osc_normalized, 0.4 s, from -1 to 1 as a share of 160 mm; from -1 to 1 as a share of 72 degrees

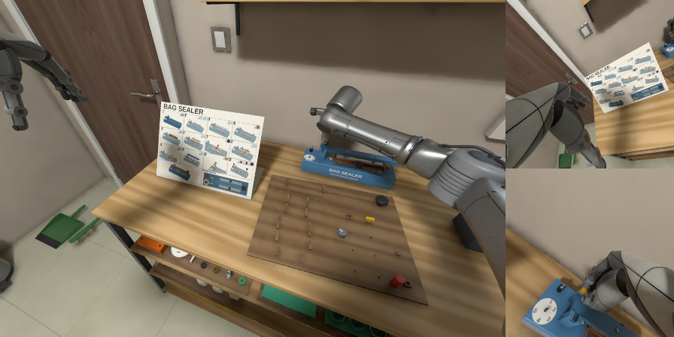R 850 -251 130, 2 -1 -100, 96 -27 2, 4, tips 17 39 134, 26 59 135, 6 60 135, -11 47 60. L 473 400 413, 0 0 -100, -100 0 0, 104, tips 9 10 133, 25 -112 135, 6 -113 135, -11 -113 131. Base. Camera 139 7 567, 76 4 -65, 6 -100 0

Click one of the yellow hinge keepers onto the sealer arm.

[-0.002, -0.001, 0.032, 0.000, 0.000, 0.000, 1.00, 0.000, -0.005, -0.006, 0.000, 0.000, 0.000, -0.003, -0.003, -0.006, 0.000, 0.000, 0.000, 0.003, -0.003, 0.001, 0.000, 0.000, 0.000, -1.00, 0.000, 0.000, 0.000, 0.000, 0.000, 0.000, 0.000, 0.000, 0.000, 0.000, 0.000, 0.000, 0.000, 0.000, 0.000]
